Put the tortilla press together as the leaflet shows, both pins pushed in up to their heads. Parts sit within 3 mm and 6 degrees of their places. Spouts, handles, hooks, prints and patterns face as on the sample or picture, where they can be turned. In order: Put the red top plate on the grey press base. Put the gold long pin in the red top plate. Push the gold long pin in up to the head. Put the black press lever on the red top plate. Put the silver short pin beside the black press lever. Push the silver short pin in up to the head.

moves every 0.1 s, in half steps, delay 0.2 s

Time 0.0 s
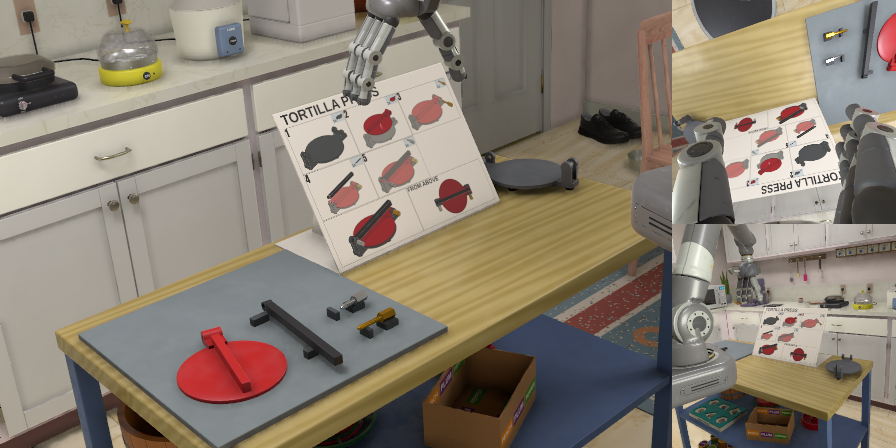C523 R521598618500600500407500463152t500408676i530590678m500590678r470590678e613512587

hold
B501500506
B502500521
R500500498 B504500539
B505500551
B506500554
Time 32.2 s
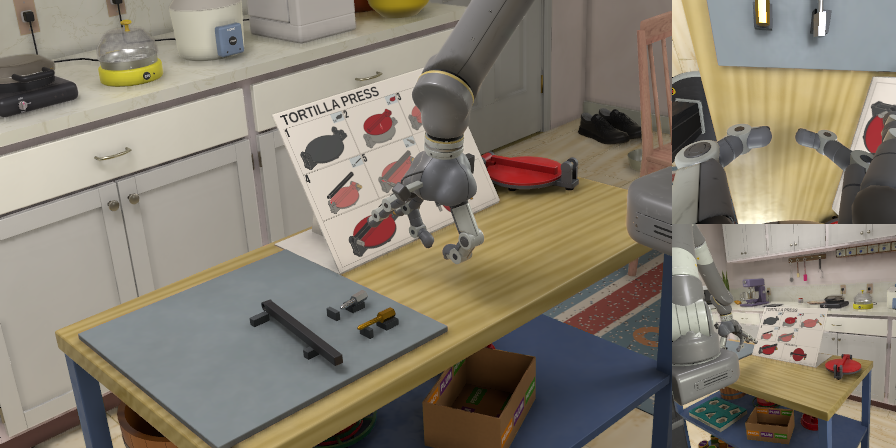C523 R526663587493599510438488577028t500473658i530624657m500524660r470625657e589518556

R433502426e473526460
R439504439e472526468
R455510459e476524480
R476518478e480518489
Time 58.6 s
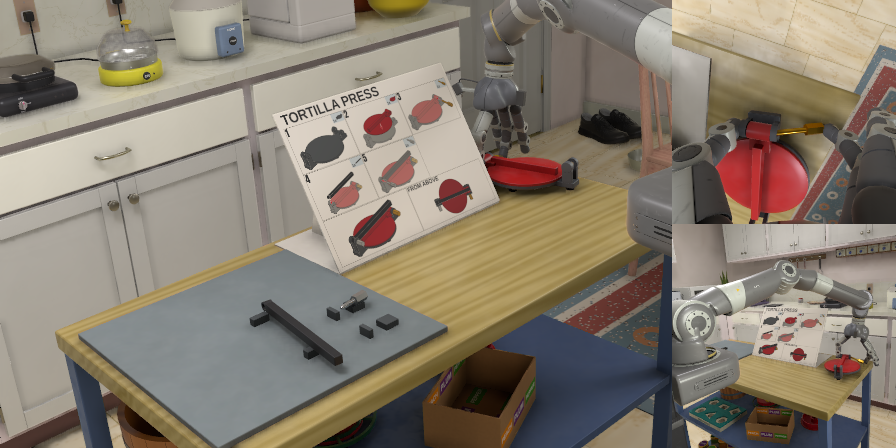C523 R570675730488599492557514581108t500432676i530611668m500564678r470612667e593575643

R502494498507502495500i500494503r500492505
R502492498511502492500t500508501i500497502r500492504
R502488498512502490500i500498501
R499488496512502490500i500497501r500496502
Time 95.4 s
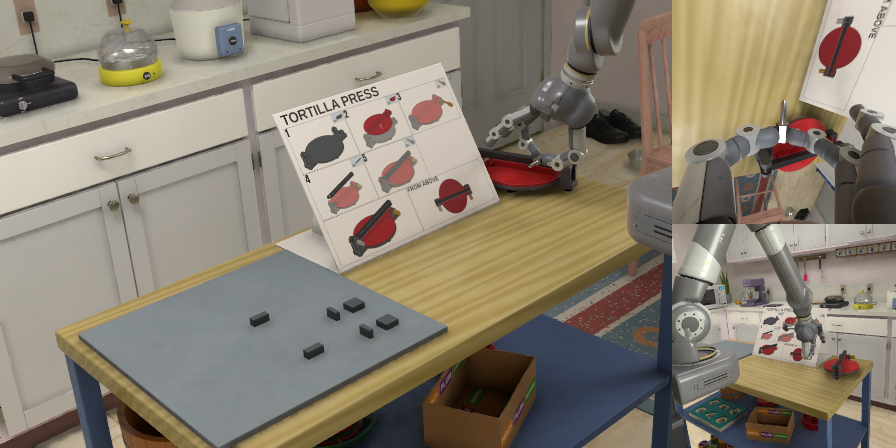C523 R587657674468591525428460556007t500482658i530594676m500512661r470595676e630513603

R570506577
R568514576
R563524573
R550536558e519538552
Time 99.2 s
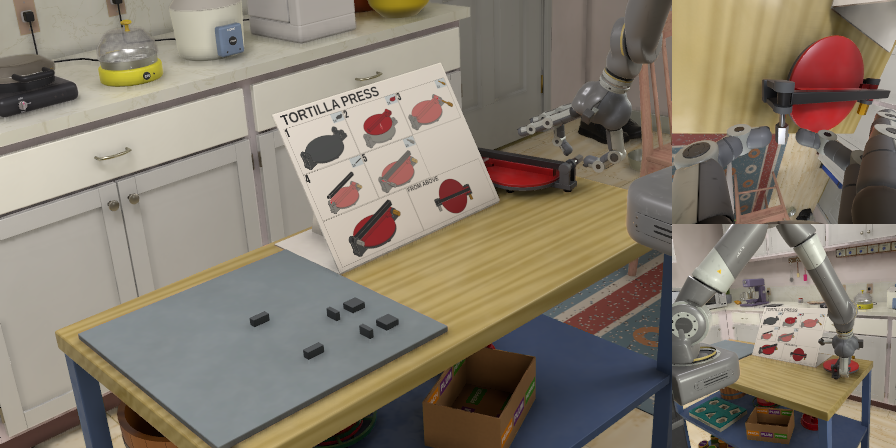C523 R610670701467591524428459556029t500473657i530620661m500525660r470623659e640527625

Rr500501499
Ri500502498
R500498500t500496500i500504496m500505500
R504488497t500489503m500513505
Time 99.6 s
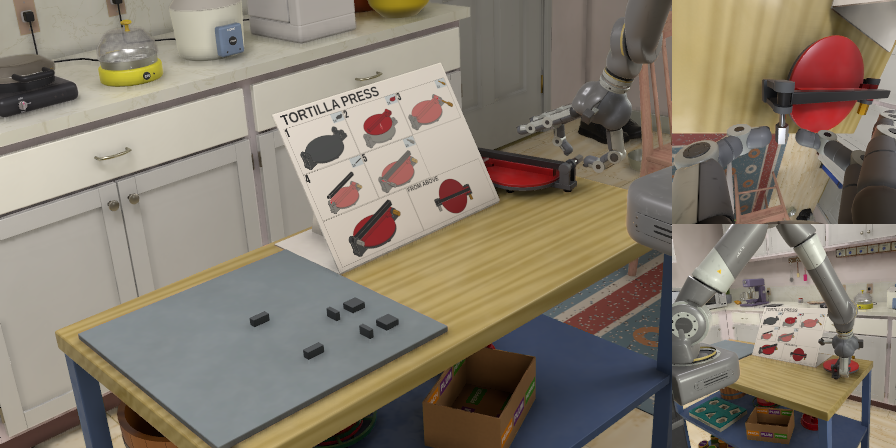C523 R610670701467591524428459556028t500473657i530622660m500524660r470623658e641527625

R505478495500496498500t500486511m500521518
R506476497501482494500t500474518m500519515
R504478499500464490500t500477515m500519511
R504482497500456488500t500484508
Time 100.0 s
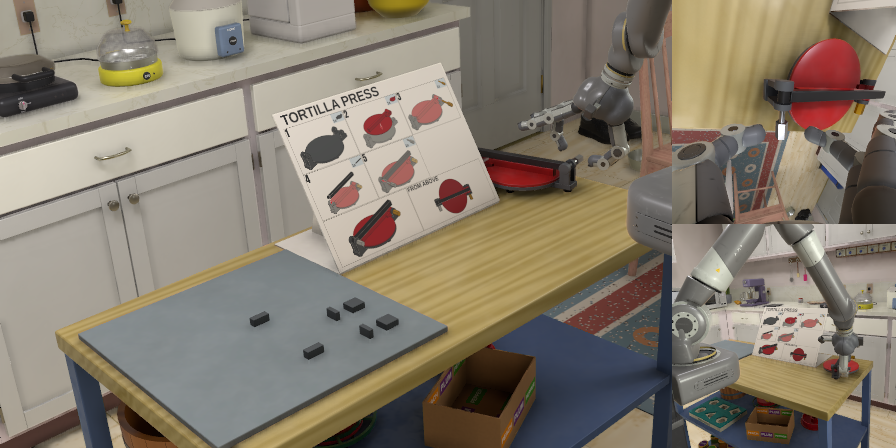C523 R611666700468592523426460554056t500462664i530622659m500542672r470623658e640526624

R502482498500452488500
R502484498502452488500
R501486496502452488500
R499486494504452487500
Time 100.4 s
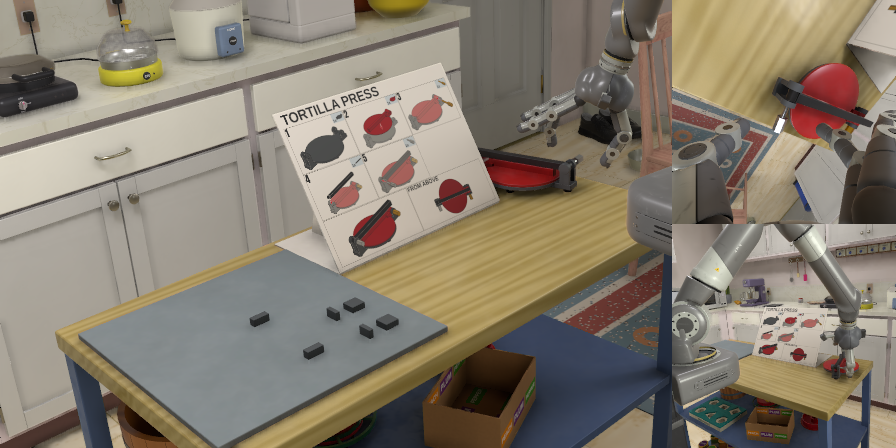C523 R611662700470594513409467525091t500441677i530622659m500555678r470623658e638525623

R497484494506452487500e485496494
R495486493508454488500
R494488491508454488500
R494492489509452490500
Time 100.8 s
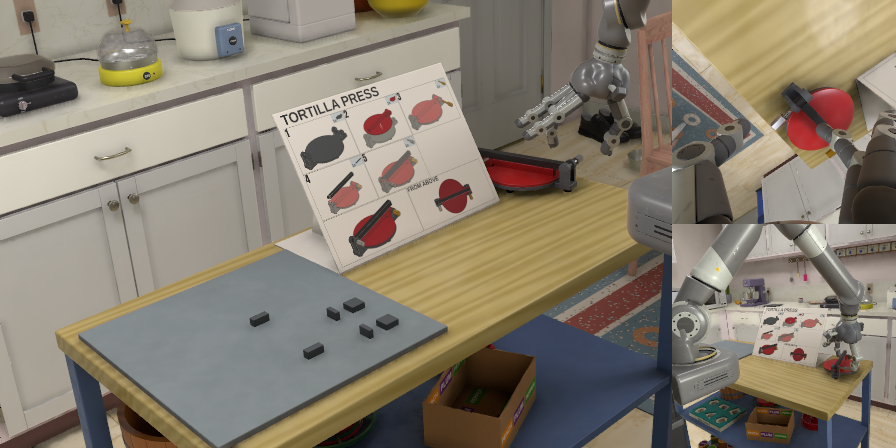C523 R611659698475597507404476488090t500442676i530622659m500556678r470623658e637525622

R490496490509452490500
R490506490511452492500
R491512493511452494500
R495514495511454494500
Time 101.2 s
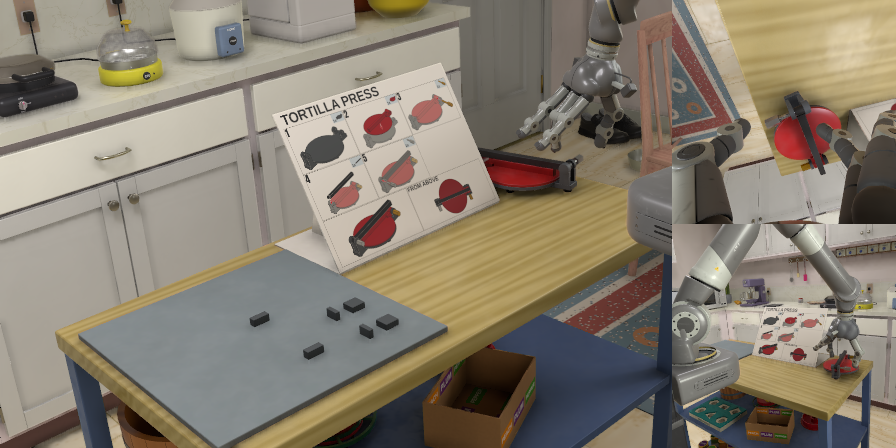C523 R610658696480598506413486452090t500442676i530622659m500556678r470623658e636523620

R493516497511456496500
R494522499510466498500
R494528501506480499500
R494530503502490500500
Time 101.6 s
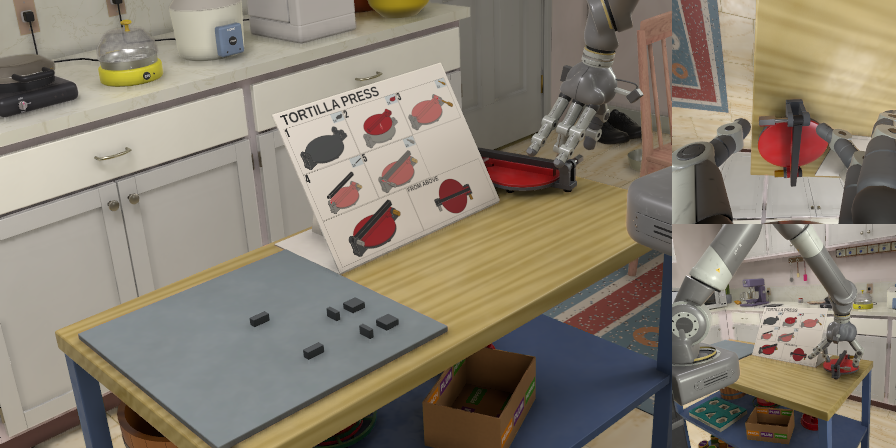C523 R608661695482598508435494424090t500442676i530622659m500556678r470623658e638524621

R494528501
hold
R500504500
R500500500
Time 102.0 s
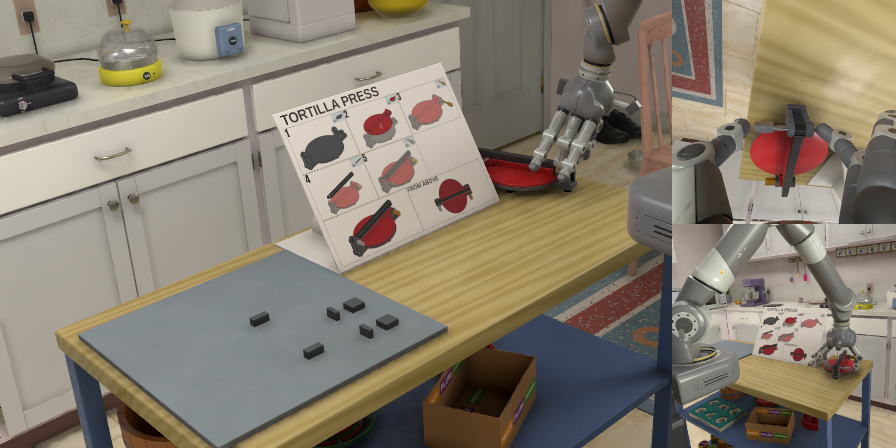C523 R607668695481598508440495420090t500442676i530622659m500556678r470623658e639527625

hold
Rt500504500i500503497m500496500
R500498498502502500500t500512496m500488496
R498498498t500512495m500488495
Rt500512492i500503497m500488489
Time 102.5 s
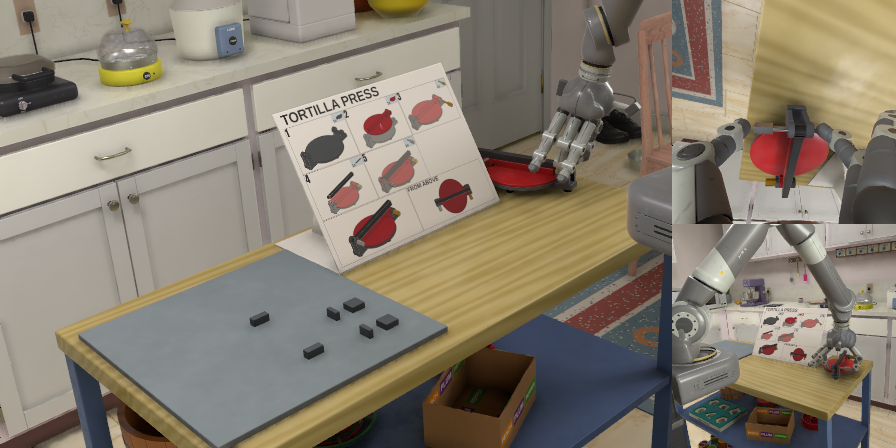C523 R607668695481598508440495420089t500442676i530622660m500555678r470623658e639527625

R498500500500500498500t500506501m500495501r500501499
R498498498494500491500t500509502i500501499m500488502r500499501
R496496499489502484500t500513502i500498502m500479501r500495504
R494500499488502480500t500518499i500494505m500474496r500492506
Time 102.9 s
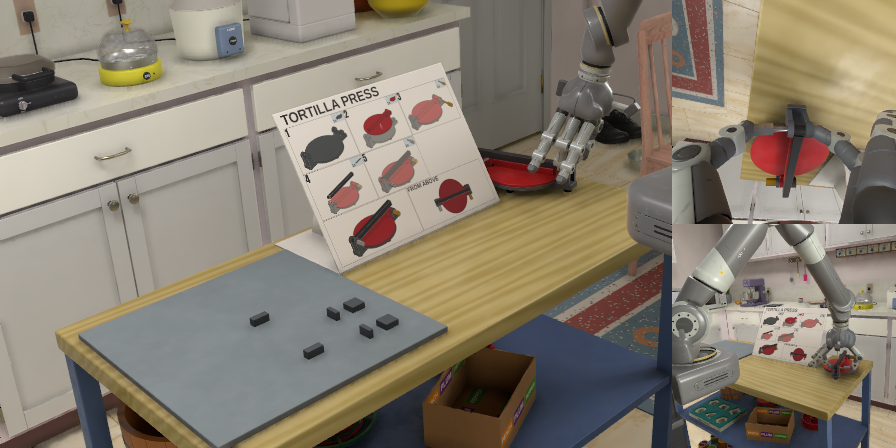C523 R607668695482598509439496421074t500451671i530621660m500548672r470623659e638527625

R496500501488502480500i500493506r500491507
R498500502488504480500t500514497i500492506m500478495r500492506
R498500502491504481500t500510497i500494504m500479495r500492505
R498498502494502487500i500495503r500492505
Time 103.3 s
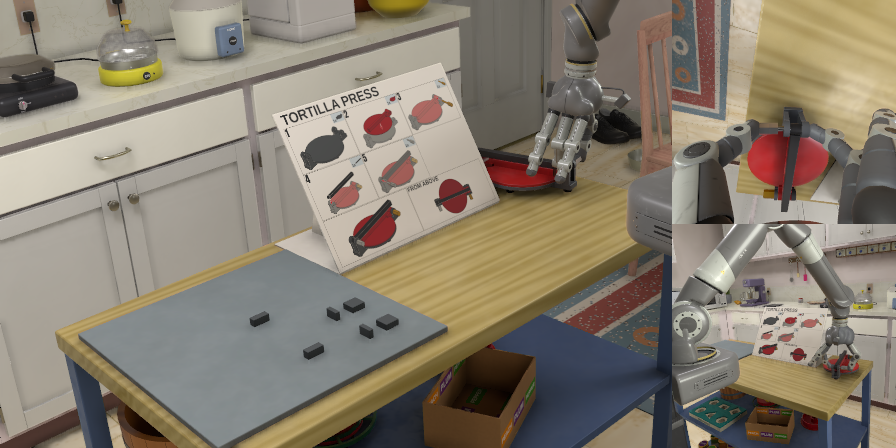C523 R606667694495600501438498421060t500458674i530615665m500541675r470615665e629529626

R501498504t500508498i500496503r500492505
Ri500494503m500482496r500492505
Ri500495503r500493504
Ri500498501r500496502
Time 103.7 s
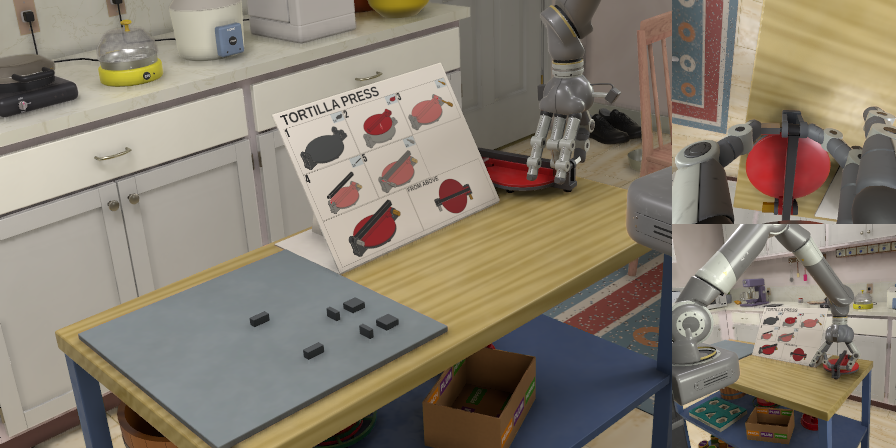C523 R605667694504600495437499422057t500459673i530609670m500539675r470606671e623531627

R503498504499500496500i500496502
R501498504494500489500i500497502r500498501
R497498505487502482500i500497502
R494500503484502478500t500509497i500498501m500482495r500498501
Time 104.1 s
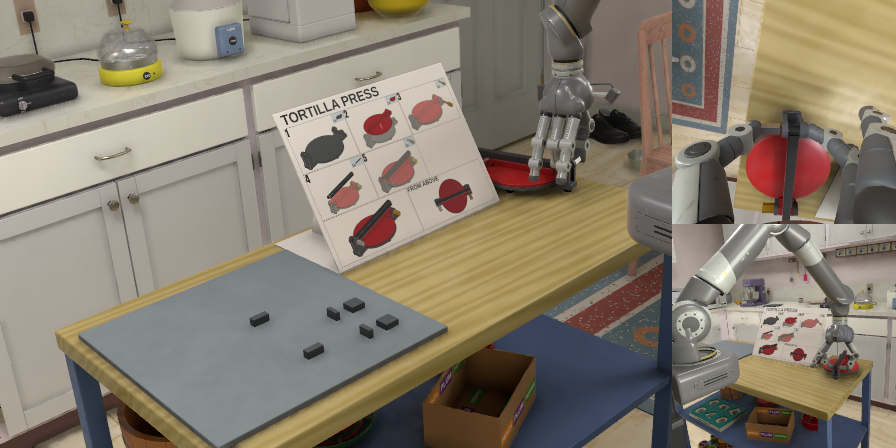C523 R605667694505600495437499422057t500459673i530604672m500539675r470599675e622531628

R494500501486500480500i500500499
R496498501492500487500i500500499r500499500
R496498501495500493500t500510497i500498501m500485496r500499500
Ri500495502r500499500
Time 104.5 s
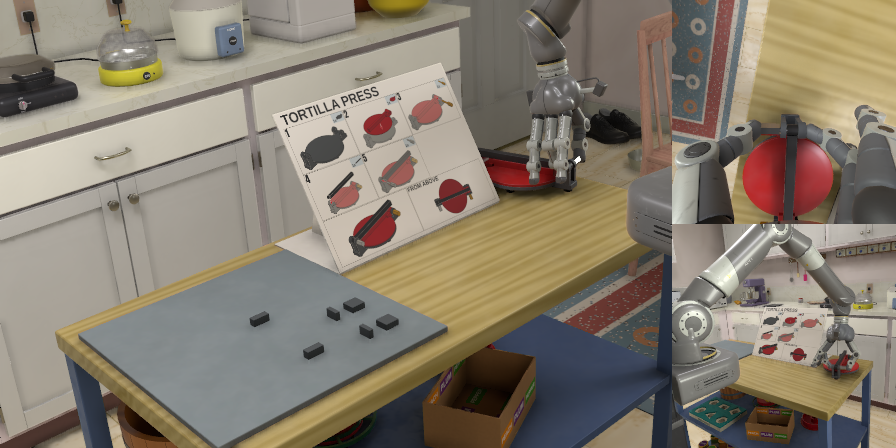C523 R605667694518597484436499423055t500459673i530600674m500537674r470598675e615538632

Rr500498501
hold
Ri500498501
Rr500499500
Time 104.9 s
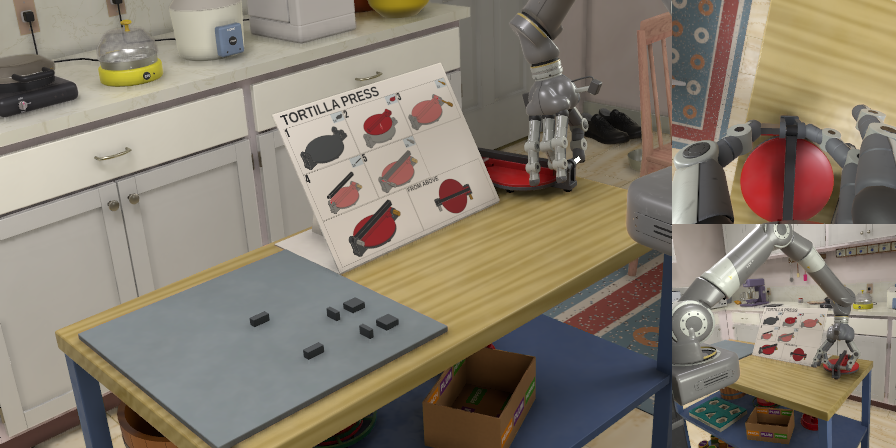C523 R605668694521596482437499423054t500459673i530596676m500536674r470596676e613540633

Rt500510497
hold
hold
hold
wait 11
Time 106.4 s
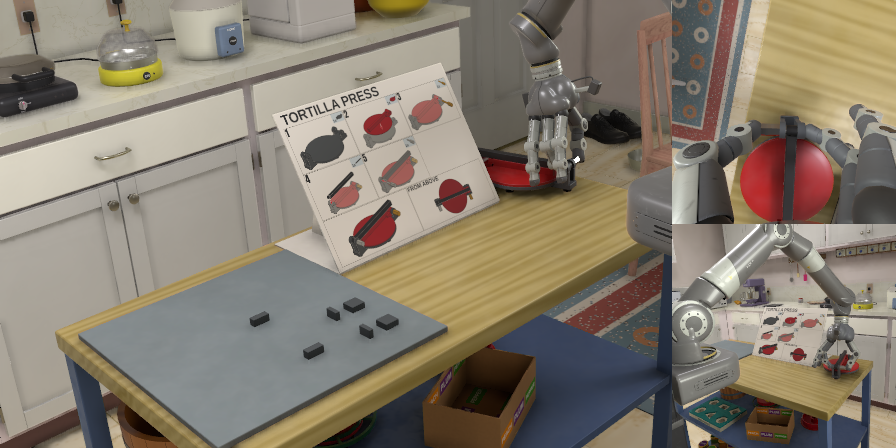C523 R605668694521596482437499423054t500459673i530594677m500536674r470594676e613540633

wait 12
Rt500508497m500489497
Rt500503499m500496499
Rt500499501m500500501
Rt500498504m500502504
Rt500497504m500503504
Rt500496503m500503503
Rt500494501i500514493m500507501r500514493
Rt500494500i500517491m500508500r500517491
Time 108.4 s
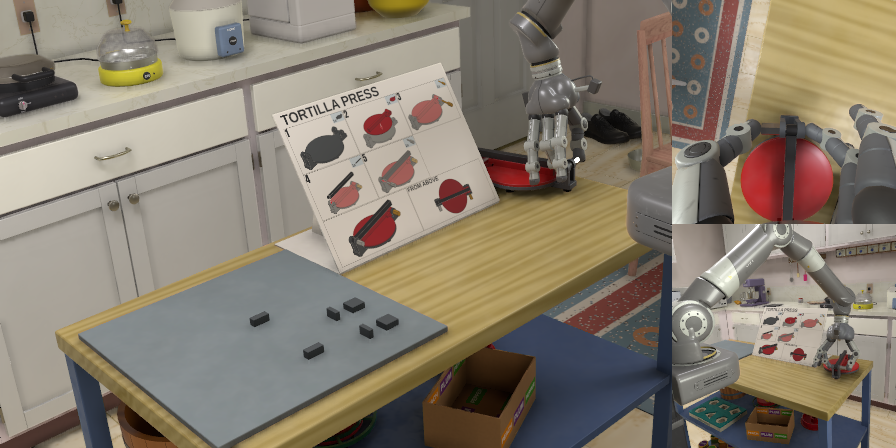C523 R604667694521596482436500423059t500456675i530594677m500539677r470594676e613539632

Rt500494500i500517490m500508500r500517490
Ri500515489r500516489
Rt500497500i500514489m500503500r500514490
Rr500510492
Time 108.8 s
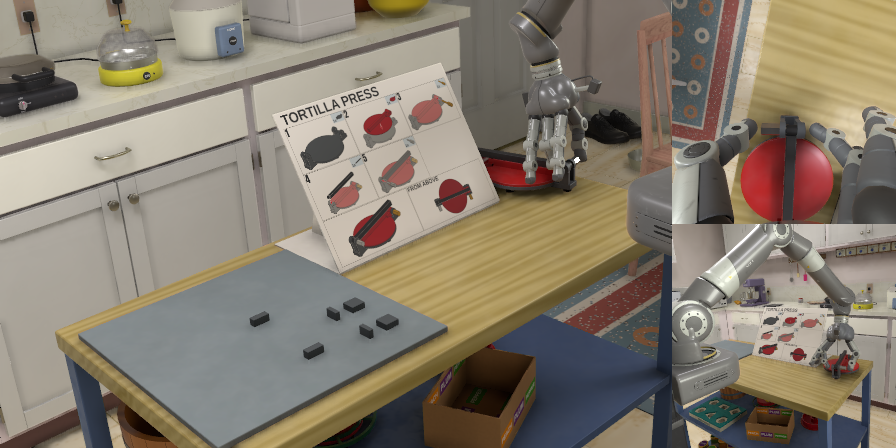C523 R605667694521596482436500423073t500450676i530610669m500547678r470610668e613539632

R500498498i500506495
R500490498m500501500r500502498
R502478500i500502499r500504496
R504460499e499480482
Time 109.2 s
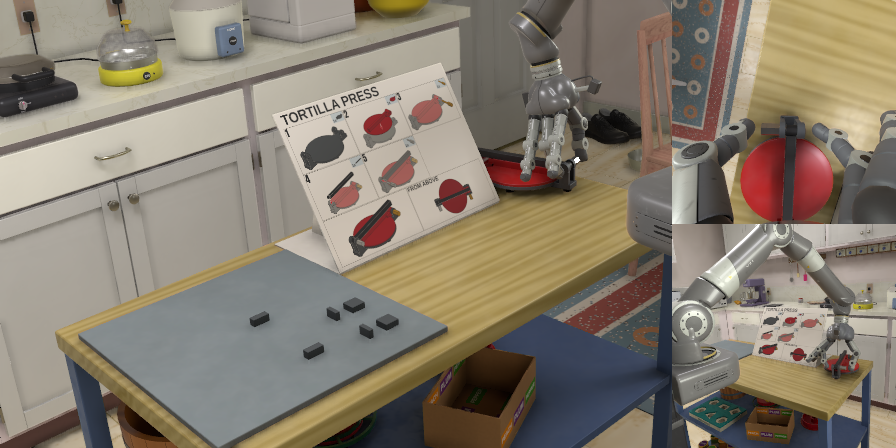C523 R605667694521596482436500423078t500448676i530623658m500550678r470621660e613539632

R505444495
R507430493r500503497
R512424490
R514428489
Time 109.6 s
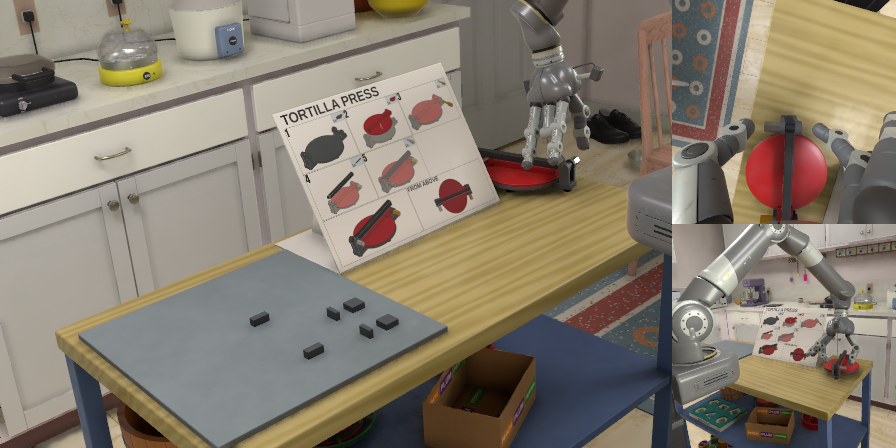C523 R605659693521596482437500423079t500448676i530625657m500550678r470621660e614535628

R510440490r500503497
R507456495
R506472497
R504486497r500503497
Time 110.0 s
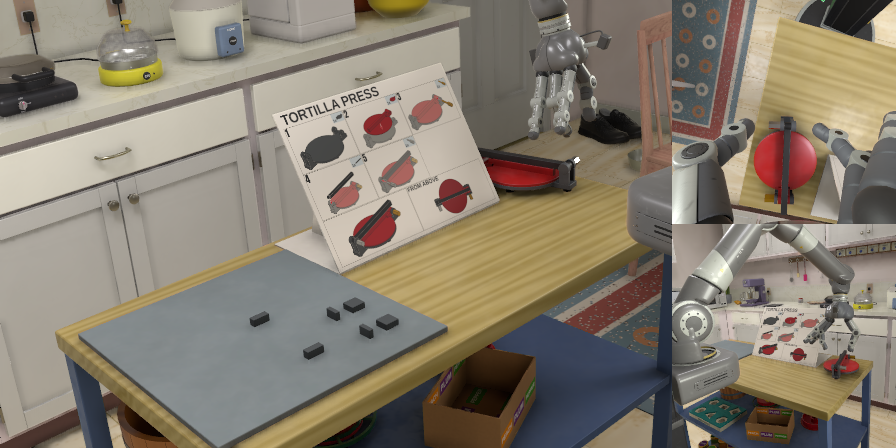C523 R608643691521596483437500423079t500448676i530625657m500550678r470620661e617527621

hold
Rr500503497
R500500500r500503497
Rr500503497
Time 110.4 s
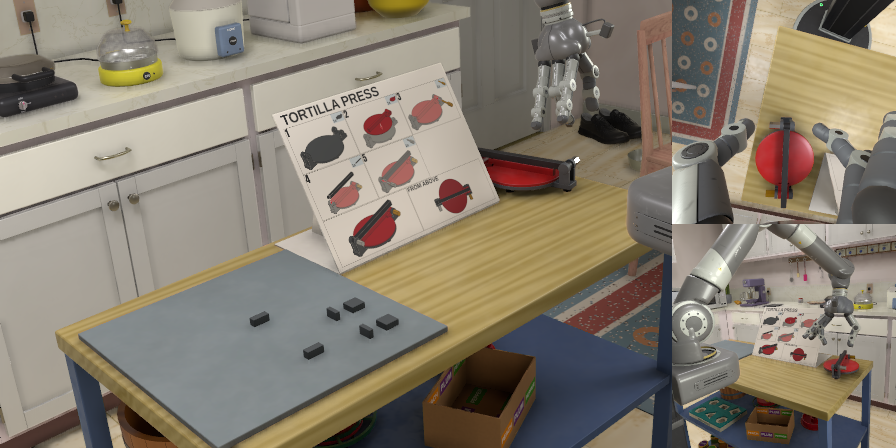C523 R608639691521596482437500423079t500448676i530625657m500550678r470619662e618526620

Rr500503497
hold
Rr500505496
Rr500506495
hold
Rr500505496
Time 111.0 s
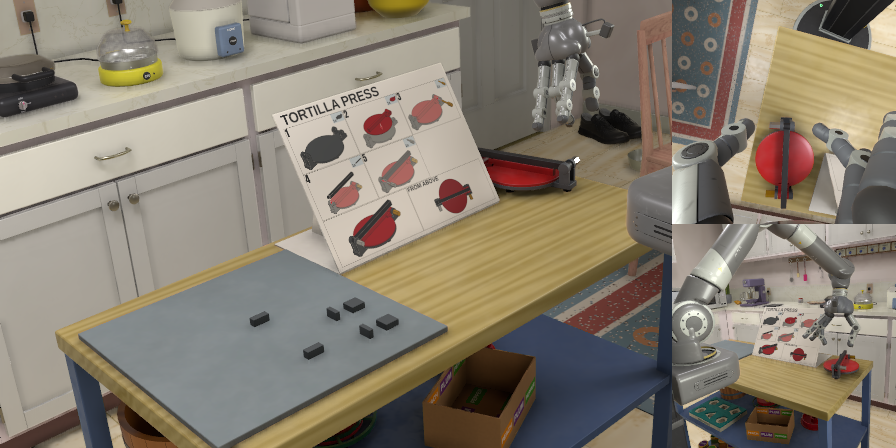C523 R608640691521596482437500423079t500448676i530625657m500550678r470616665e618526620

Rr500505496
Rr500505496
Rr500503497
hold
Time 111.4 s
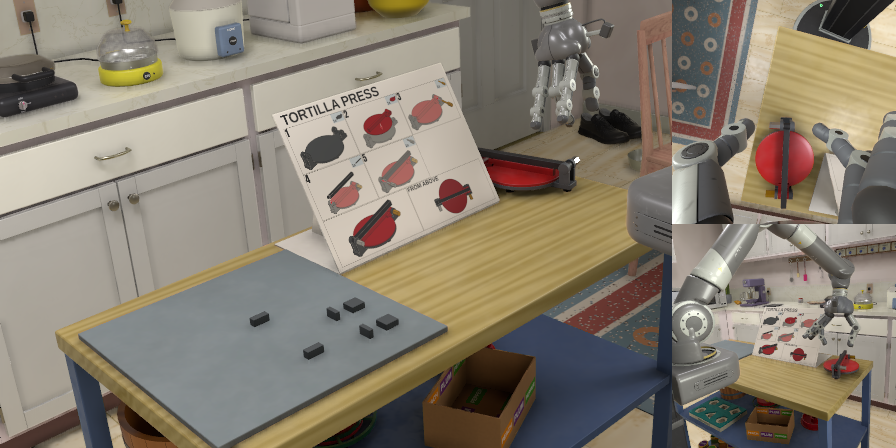C523 R608640691521596482437500423079t500448676i530625657m500550678r470621660e618526620

hold
hold
hold
hold
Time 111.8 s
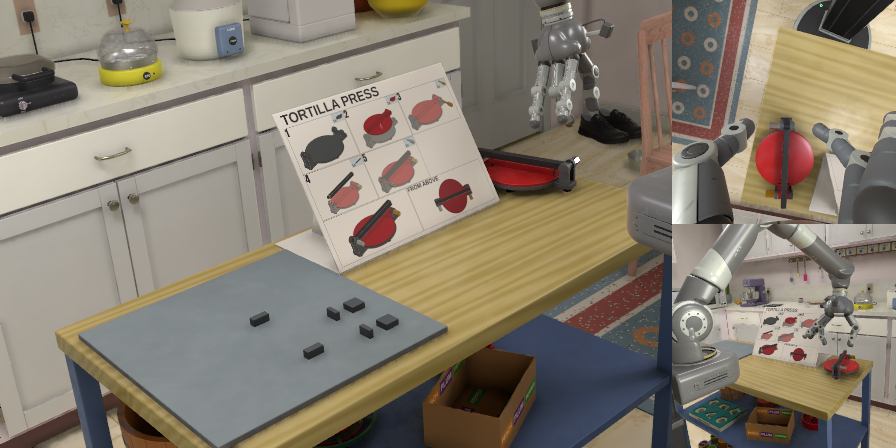C523 R608640691521596482437500423079t500448676i530625657m500550678r470624658e618526620

done
